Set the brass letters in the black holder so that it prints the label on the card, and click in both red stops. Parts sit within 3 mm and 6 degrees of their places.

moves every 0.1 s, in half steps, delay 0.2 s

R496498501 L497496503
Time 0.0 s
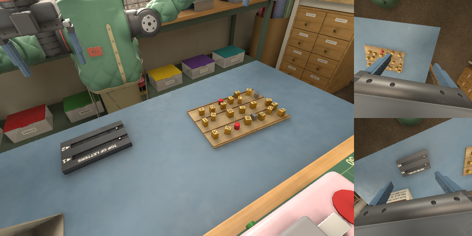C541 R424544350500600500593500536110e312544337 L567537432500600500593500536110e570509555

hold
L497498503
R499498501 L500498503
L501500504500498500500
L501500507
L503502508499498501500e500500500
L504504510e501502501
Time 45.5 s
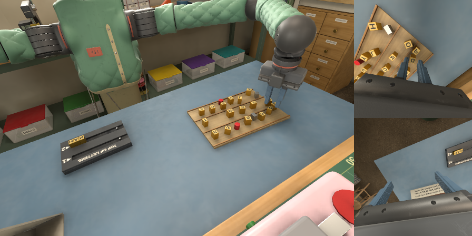C541 R352544322500600500593500536110e247538373 L569598370500600500575500434023e587552495

L499496501
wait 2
L499500501
L499504501
L499512501
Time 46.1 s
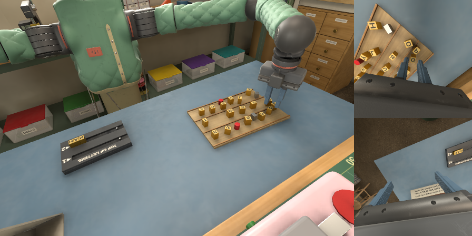C541 R352544322500600500593500536110e247538373 L569599370500600500575500434023e587552495

L500518503
L500520503
L499518501
L499510501
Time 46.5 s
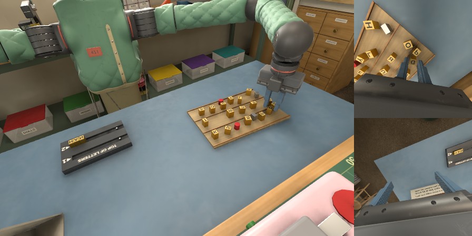C541 R352544322500600500593500536110e247538373 L569603370500600500575500434023e587554495

L499504501500500500485
hold
hold
hold
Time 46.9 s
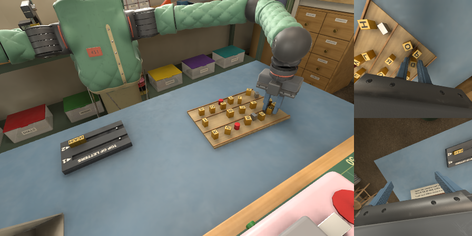C541 R352544322500600500593500536110e247538373 L569605370500600500575500434020e587554495

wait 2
L499494501
L499484501
L500472503
L497460503
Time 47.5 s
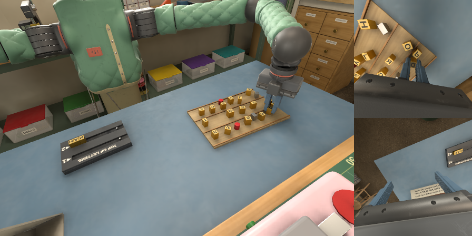C541 R352544322500600500593500536110e247538373 L569604369500600500575500434014e587554495

L493454501
L479458499500508500500
L459468496500516500500e494484472
L424480492500528500500e493486462
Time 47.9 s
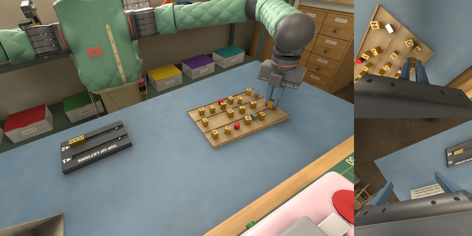C541 R352544322500600500593500536110e247538373 L567595369500600500574500432014e587552494

L394490488500540500500e491494452
L378498487500546500500e488498441
L373498487500548500500e486496435
L373496487501548501500e483494429
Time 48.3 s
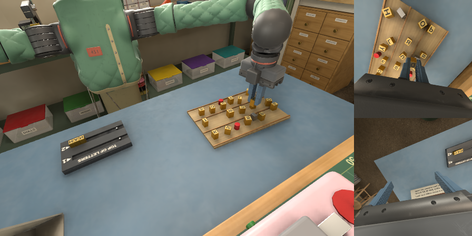C541 R352544322500600500593500536110e247538373 L546593366500600500552500415014e586549486

L373496487501548501500e478494422
L374498485499548501500e474496418
L373498487499548501500e470496414
L373496487501548501500e467492414
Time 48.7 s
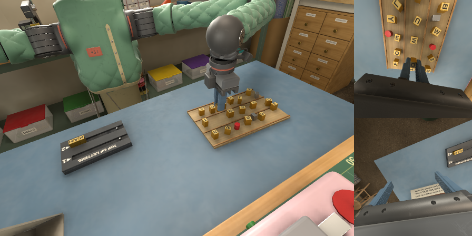C541 R352544322500600500593500536110e247538373 L518593362500600500517500401014e582547471

L373496487501548501500e460494407
L374498485499548501500e454500404
L373498487499550501500e450496406
L374498488499548501500e444498406
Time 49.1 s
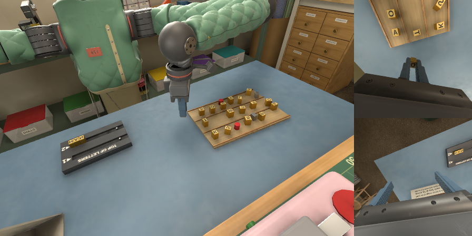C541 R351544322500600500593500536110e247538373 L489593358500600500480500402014e574545452

L375496487499548501500e437498404
L375496487500548500500
L377496488500548500500
L377498488499548501500e422506409
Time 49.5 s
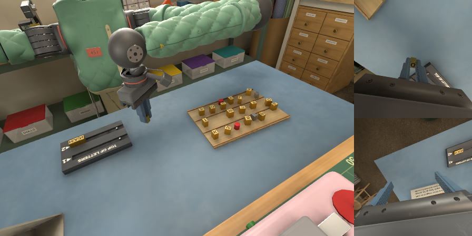C541 R351544322500600500593500536110e247538373 L461593355501600500445501417014e560543431

L378502487500546503500e417504413
L387506489500542503500e420508421
L404508492499536501500
L431506493499528501500
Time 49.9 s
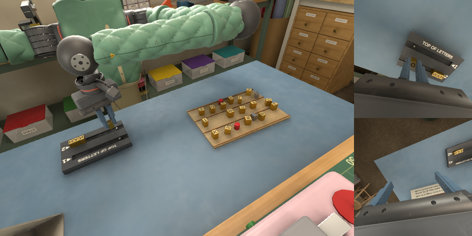C541 R351544322500600500593500536110e247538373 L434594351500600501420500440014e544543413

L460504497500516500500
L482502502500508500500
L493502501
L500500500499500501500
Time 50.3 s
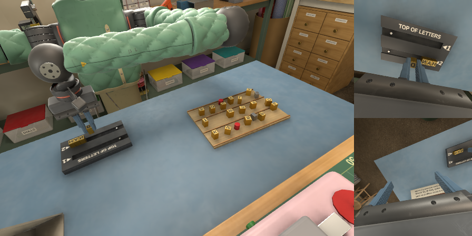C541 R351544322500600500593500536110e247538373 L423596350500600501412501453014e536544406

L501498501
hold
hold
hold
hold
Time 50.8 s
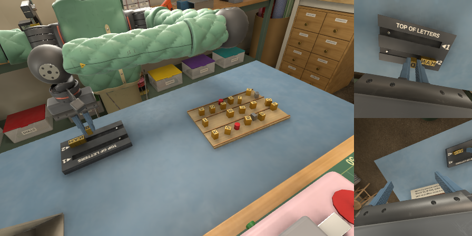C541 R351544322500600500593500536110e247538373 L423596350500600500412500453014e536545406

L503496503
L504496504
hold
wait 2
L500502503
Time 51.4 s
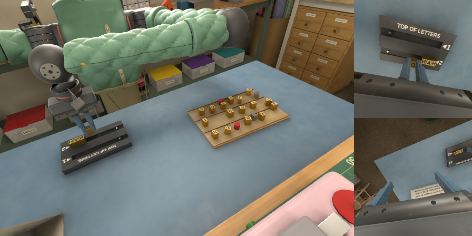C541 R351544322500600500593500536110e247538373 L423596350500600500412500453014e536545406

L500508503
L500512503
L501512501
L501510501
L500504503
